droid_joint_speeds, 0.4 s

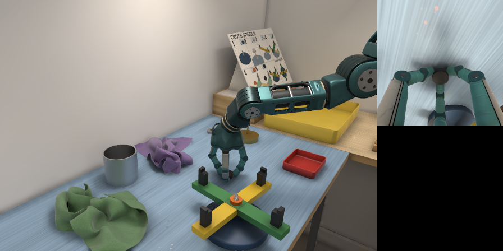R joints -32 27 55 -27 -55 -130, 508 227 17, -6 1 -100, -99 12 6, 31, tips 0 -24 152, 21 12 152, -20 11 153. Torso joints 829. Camera 166 890 487, 54 -74 -39, -81 -59 0

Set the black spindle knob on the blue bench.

[0.00, -0.01, 0.04, 0.01, -0.03, -0.02, 0.71, 0.000, -0.018, 0.001, 0.015, 0.010, 0.001, -0.019, 0.012, 0.003, 0.000]
